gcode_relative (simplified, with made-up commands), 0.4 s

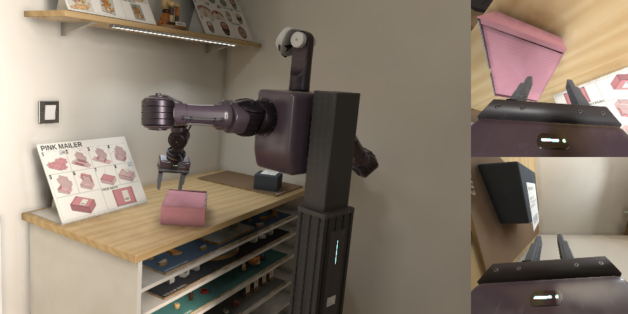R 509 -537 133, 91 41 -8, 5 9 100, 31. L 400 279 135, 34 -9 -94, 41 91 7, 70. Base. Camera -1023 1256 569, 73 -66 -18, -66 -74 7

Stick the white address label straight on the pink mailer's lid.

T1 G91 G1 X16.0 Y4.5 Z-28.4
